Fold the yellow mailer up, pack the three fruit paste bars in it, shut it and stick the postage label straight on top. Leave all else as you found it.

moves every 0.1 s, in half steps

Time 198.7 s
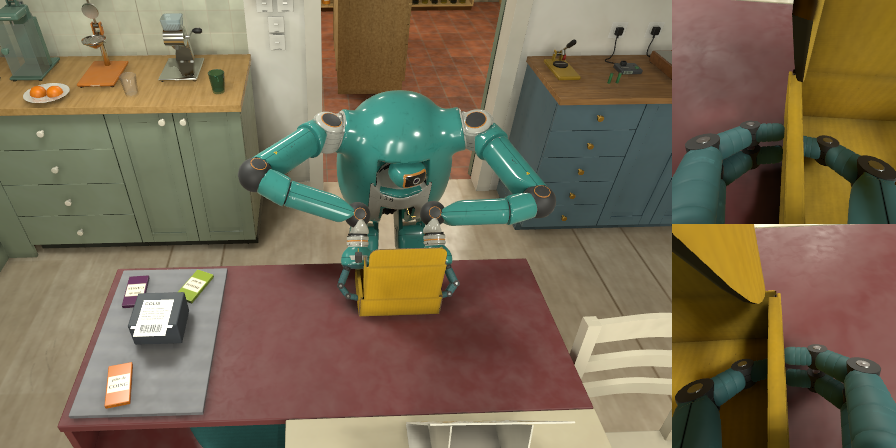C540 R516773494501570429400498497003t500486630i512507630m488507630e445707547 L569772496504570429400499494005t500516628i512493629m488493629e641727545

hold
hold
Lt500495499i500504500m500504500
hold
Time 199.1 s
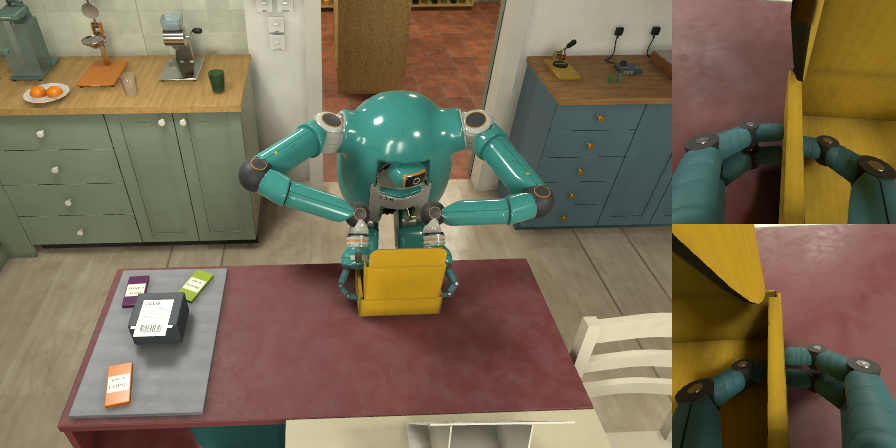C540 R516773494501570429400498497003t500486630i512507630m488507630e445707547 L569772496504570429400499494005t500515628i512493630m488493629e641727545

R501510499t500509495i500491495m500492495 L498526494t500498500i500502500m500502500
R503508500t500500499i500499500m500499500 L498520494490494495500t500500499i500500499m500500499
R503504500t500498500i500501500m500501500 L495514494490496495500t500502499i500498499m500498499
R504502499t500497500i500503500m500503500 L495508494490496495500t500503499i500496499m500497499
R504498499t500497500i500504500m500504500 L493502495492498497500t500504500i500496500m500496500
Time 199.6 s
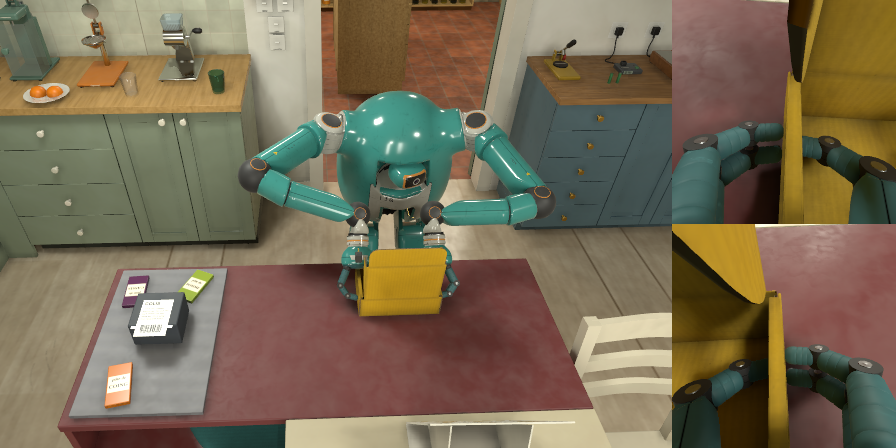C540 R516773494501570429400498497008t500483630i512509631m488509631e445707547 L569772495504570429400499494009t500518628i512491629m488491629e641727545

R504496499t500493501i500510500m500510500 L492496497493498498500t500508501i500489501m500489501
Rt500487500i500517499m500517499 L493494498t500514502i500481501m500481501
Rt500484502i500523499m500523499 Lt500514504i500481501m500481501
R500500500t500489500i500516500m500516500 L500502500499498499500t500508500
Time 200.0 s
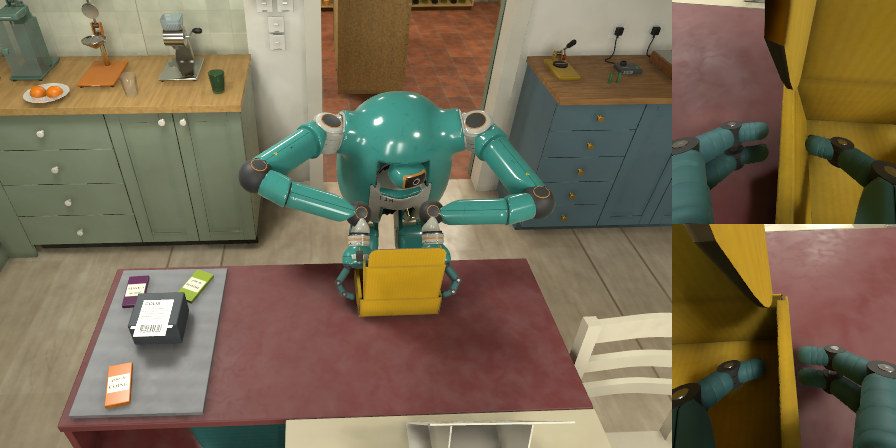C540 R516772494501569428400498497035t500471631i512524630m488524630e446707547 L568770495504568427400500494038t500530630i512475630m488475630e640727544

Ri500508500m500508500 Lt500505500
Rt500499499 Li500497500m500497500
hold
Rt500501499
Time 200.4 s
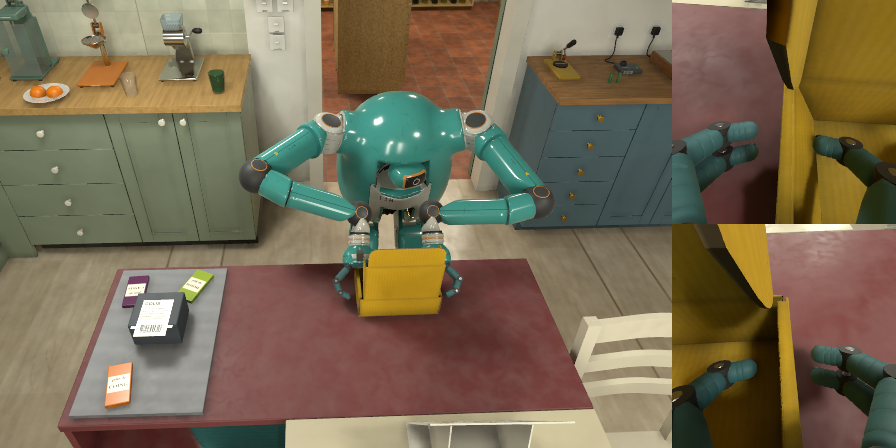C540 R516772494500569428400498497049t500466630i512532630m488532630e446707547 L568770495504568427400500494049t500535630i512469630m488469630e640727544

hold
Lt500499500
L494506500503500500500t500498500i500505500m500505500
L486508499508504503500
L482510498508506506500i500505500
L486510496504506507500i500505500m500505500
